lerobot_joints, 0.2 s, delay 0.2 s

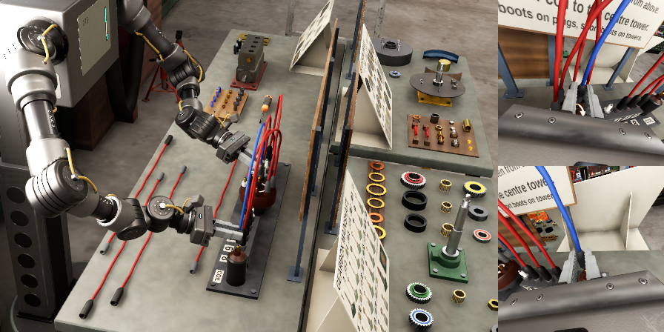R joints 50 54 -104 97 39 -25 67, 619 -316 174, 93 24 -27, 25 -97 0, 15. L joints 39 17 -85 91 39 -41 39, 620 7 181, 90 -33 -28, -35 -94 0, 15. Torso joints 879. Base. Camera 810 -1589 1219, -11 83 -55, 98 18 7
{"right_j1.pos": 50.3, "right_j2.pos": 53.5, "right_j3.pos": -103.6, "right_j4.pos": 96.9, "right_j5.pos": 39.4, "right_j6.pos": -24.9, "right_j7.pos": 66.6, "right_grip.pos": 14, "left_j1.pos": 38.8, "left_j2.pos": 17.3, "left_j3.pos": -84.5, "left_j4.pos": 91.1, "left_j5.pos": 38.8, "left_j6.pos": -41.1, "left_j7.pos": 38.6, "left_grip.pos": 14, "t1.pos": 878.6, "forward.pos": 0.0, "left.pos": 0.0, "turn_left.pos": 0.0}

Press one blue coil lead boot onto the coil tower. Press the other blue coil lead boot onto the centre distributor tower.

{"right_j1.pos": 49.5, "right_j2.pos": 52.7, "right_j3.pos": -103.5, "right_j4.pos": 95.2, "right_j5.pos": 39.8, "right_j6.pos": -24.1, "right_j7.pos": 66.8, "right_grip.pos": 0, "left_j1.pos": 38.2, "left_j2.pos": 16.9, "left_j3.pos": -84.6, "left_j4.pos": 89.4, "left_j5.pos": 38.7, "left_j6.pos": -39.7, "left_j7.pos": 39.1, "left_grip.pos": 0, "t1.pos": 878.5, "forward.pos": 0.0, "left.pos": 0.0, "turn_left.pos": 0.0}
